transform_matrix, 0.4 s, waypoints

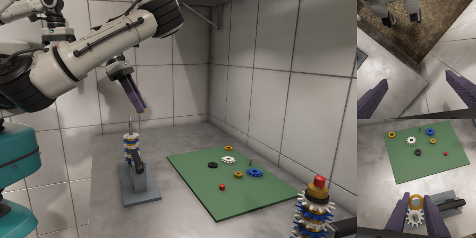R 395 -279 1089, 15 -40 -90, -94 -34 -1, 31. L 427 107 1200, 0 0 -100, 0 100 0, 128. Base. Camera -247 -697 1272, 88 38 -29, 39 -92 -1
right matrix: 0.308 -0.939 0.153 0.395 -0.849 -0.344 -0.402 -0.279 0.430 -0.006 -0.903 1.089; gripper: 0.031
left matrix: -1.000 -0.002 0.000 0.427 -0.002 1.000 0.000 0.107 0.000 0.000 -1.000 1.200; gripper: 0.128
base: 0.000 0.000 0.000

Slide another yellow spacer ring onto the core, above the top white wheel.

right matrix: 0.310 -0.940 0.144 0.376 -0.851 -0.342 -0.398 -0.246 0.423 0.001 -0.906 1.091; gripper: 0.029
left matrix: -1.000 -0.002 0.001 0.427 -0.002 1.000 -0.001 0.107 -0.001 -0.001 -1.000 1.200
